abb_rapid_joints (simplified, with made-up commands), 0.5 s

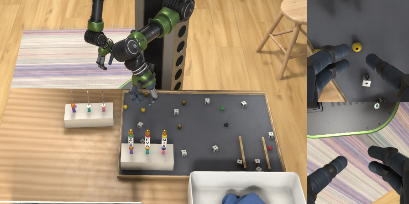R joints -21 -12 37 14 -64 10, 73 -199 548, 0 -1 -100, 100 0 0, 27, tips 0 -23 145, 12 22 147, -12 22 147. L joints 5 -8 106 -41 -102 -89, 396 316 884, 0 0 -100, -22 98 0, 21, tips 0 19 146, 12 -19 147, -12 -18 147. Torso joints 726. Base. Camera 1283 1043 2102, -54 -42 -73, -63 78 2
T_ROB_R: MoveAbsJ [-20.6,-12.1,36.8,14.2,-63.5,9.6], v10, fine, tool0;
T_ROB_R: g_MoveTo 27.4;
T_ROB_R: Set_thumb [0.0,-22.9,145.5];
T_ROB_R: Set_index [11.5,21.6,146.7];
T_ROB_R: Set_middle [-11.5,21.6,146.7];
T_ROB_L: MoveAbsJ [4.6,-7.6,106.0,-40.5,-101.5,-88.9], v10, fine, tool0;
T_ROB_L: g_MoveTo 20.8;
T_ROB_L: Set_thumb [0.0,19.4,145.8];
T_ROB_L: Set_index [11.5,-18.8,147.0];
T_ROB_L: Set_middle [-11.5,-18.2,146.6];
Set_torso [726.2];
Set_base [0.0,0.0,0.0];

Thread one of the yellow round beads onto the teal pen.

T_ROB_R: g_MoveTo 27.2;
T_ROB_R: Set_thumb [0.0,-23.1,145.6];
T_ROB_R: Set_index [11.5,21.2,147.1];
T_ROB_R: Set_middle [-11.5,21.2,147.1];
T_ROB_L: MoveAbsJ [4.7,-7.4,99.3,-39.9,-96.4,-85.3], v80, fine, tool0;
T_ROB_L: g_MoveTo 20.4;
T_ROB_L: Set_thumb [0.0,19.5,145.8];
T_ROB_L: Set_index [11.5,-18.9,146.9];
T_ROB_L: Set_middle [-11.5,-17.4,146.6];
Set_base [-0.1,-0.2,0.0];
